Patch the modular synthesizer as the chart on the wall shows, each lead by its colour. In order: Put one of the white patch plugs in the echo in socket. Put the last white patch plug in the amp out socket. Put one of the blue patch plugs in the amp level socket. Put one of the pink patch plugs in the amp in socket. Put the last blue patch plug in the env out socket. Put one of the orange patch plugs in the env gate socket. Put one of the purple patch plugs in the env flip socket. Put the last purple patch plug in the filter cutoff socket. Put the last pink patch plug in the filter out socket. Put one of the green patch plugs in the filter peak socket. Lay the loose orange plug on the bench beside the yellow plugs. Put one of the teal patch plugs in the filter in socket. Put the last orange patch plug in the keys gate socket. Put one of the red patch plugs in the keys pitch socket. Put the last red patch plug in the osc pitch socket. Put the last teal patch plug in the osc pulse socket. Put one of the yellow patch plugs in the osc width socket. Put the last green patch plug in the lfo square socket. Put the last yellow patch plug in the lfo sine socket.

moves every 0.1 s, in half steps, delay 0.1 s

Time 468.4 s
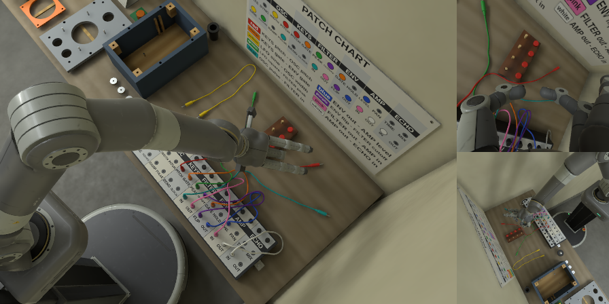C571 R520760343544587521588463470025t500475658i530624657m500523660r470624657e435620305

R543528496474450504500
R542528498473448502500
R540528499473448502500
R542526496472452500500
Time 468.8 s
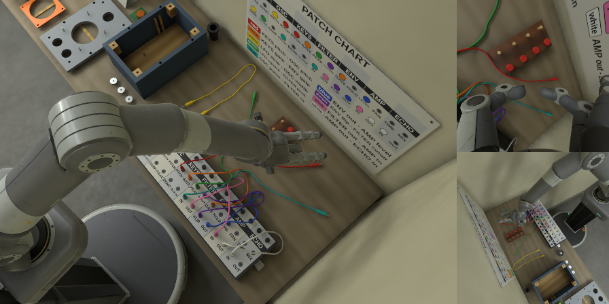C571 R529766342532593518592465516025t500475658i530624657m500523660r470624657e444630307

R540526499470452501500
R539526500468452502500e522554539
R540526499466452501500
R539526500466454501500
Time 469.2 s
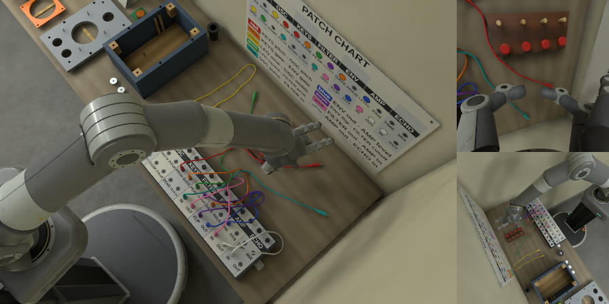C571 R538773341525596507579475556025t500475658i530624657m500523660r470624657e450641313

R534522499470462501500
R525516499476470499500
R513508499487484499500
R503502501
